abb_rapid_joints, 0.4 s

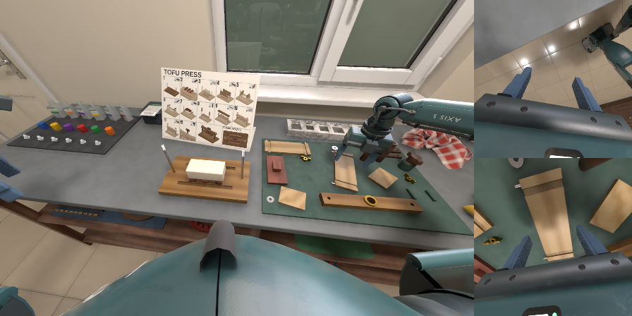R joints 108 67 -124 87 -82 73 43, 463 -448 65, 0 0 -100, -45 -89 0, 82. L joints 114 90 -94 115 -81 109 -21, 329 429 221, -1 0 -100, -74 -67 1, 76. Torso joints 352. Base. Camera 109 -6 481, 69 -6 -72, -8 -100 0
T_ROB_R: MoveAbsJ [107.5,67.4,-123.6,86.5,-81.8,73.2,42.7], vmax, fine, tool0;
T_ROB_R: g_MoveTo 81.5;
T_ROB_L: MoveAbsJ [113.9,90.1,-93.9,115.3,-80.8,108.6,-21.1], vmax, fine, tool0;
T_ROB_L: g_MoveTo 75.6;
Set_torso [351.8];
Set_base [0.0,0.0,0.0];

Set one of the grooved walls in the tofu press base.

T_ROB_R: MoveAbsJ [101.6,65.6,-124.1,84.4,-82.4,67.4,42.5], vmax, fine, tool0;
